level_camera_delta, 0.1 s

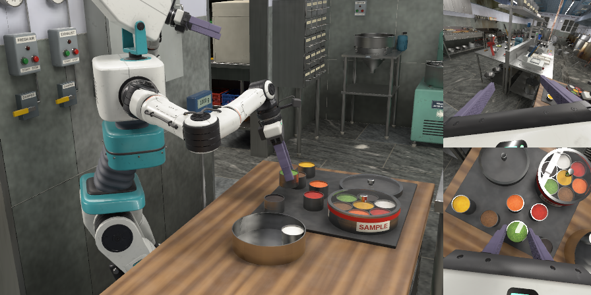R 186 545 1412, 31 95 -3, -12 0 -99, 57. L -21 183 1978, 93 35 -8, 1 -27 -96, 128. Base. Camera 637, -1 31 95, 100 3 0

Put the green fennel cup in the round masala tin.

R481480462500517500490 L500500500 B500500500
